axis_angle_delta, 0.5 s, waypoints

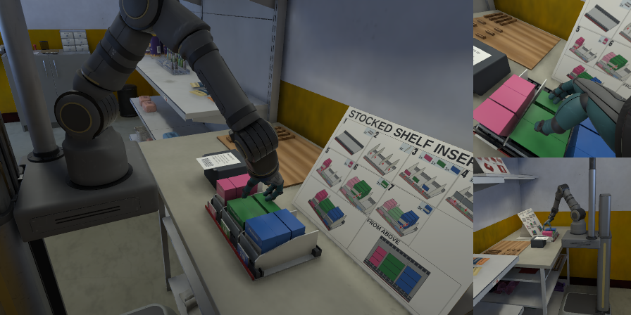R 385 -190 92, -23 42 -88, 97 1 -25, 48, tips 13 9 105, 18 70 105, 4 69 105. Base. Camera 67 -730 495, 39 81 -44, 90 -42 3

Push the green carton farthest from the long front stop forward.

position: 1.6 -1.2 1.8; rotation: -0.57 0.76 0.31 21.8; gripper: 7.1; thumb: 0.0 -1.0 0.0; index: 0.0 1.0 0.0; middle: 0.0 1.3 0.0
base: 0.0 -0.1 0.0
